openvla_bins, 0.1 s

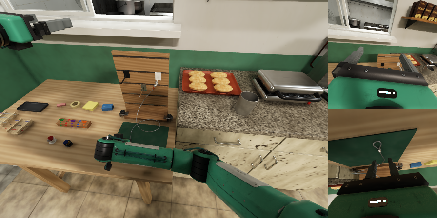R -202 166 723, 8 7 99, -100 -4 8, 34. L -313 -240 373, 30 -61 74, 95 23 -19, 110. Camera 677, 0 -72 -69

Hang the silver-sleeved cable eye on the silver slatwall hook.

128 128 128 127 128 129 80 128 128 128 128 128 128 255
